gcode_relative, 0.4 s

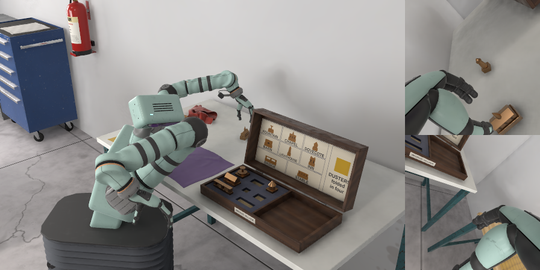R 258 -388 186, 0 0 -100, 100 0 0, 81, tips 13 -10 103, 18 89 104, 3 90 105. L 508 544 96, 0 0 -100, -92 39 0, 42, tips 13 -12 105, 18 -67 106, 4 -67 105. Base. Camera 520 -1407 953, -10 90 -43, 99 10 -3

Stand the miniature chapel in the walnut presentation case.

T2 G91 G1 X-1.9 Y-4.5 Z-27.2 A0.0 B0.1 C-0.8 S38.9
T2 M100 (thumb) 0.1 -3.1 -0.5
T2 M100 (index) 0.0 2.9 -0.5
T2 M100 (middle) 0.0 1.0 0.0
